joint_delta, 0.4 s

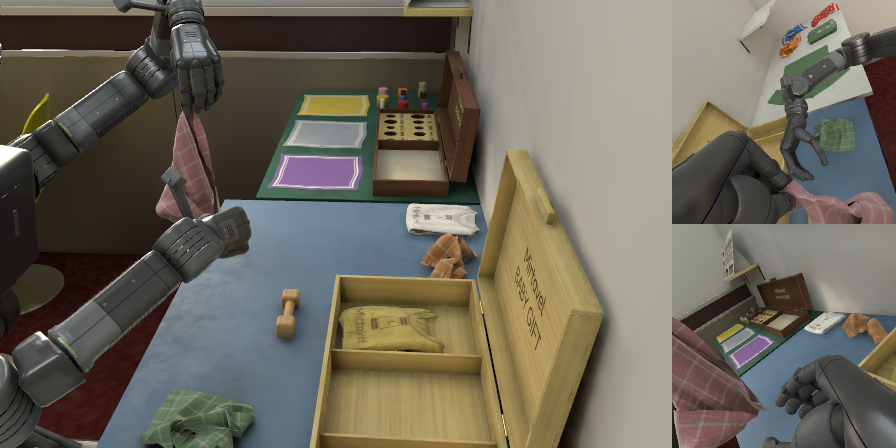R joints 90 38 -66 93 -54 52 -152, 490 16 1033, -54 71 -45, 79 62 2, 31, tips 15 24 124, 21 70 125, 4 70 125, -13 70 121, -27 73 109. L joints 131 40 -70 84 122 -90 -3, 444 126 1208, -1 -7 -100, -43 90 -6, 0, tips 14 -45 124, 21 -51 126, 3 -46 125, -13 -47 121, -28 -49 109. Torso joints 181. Base. Camera 796 -957 1561, -8 88 -47, 100 8 -1

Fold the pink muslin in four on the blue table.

R473488518468534521466500t500500500i500500500m500499500r500500500l500499500 L482477521463529475426500t506470484i498522490m502507496r500500500l500499500 B500500500
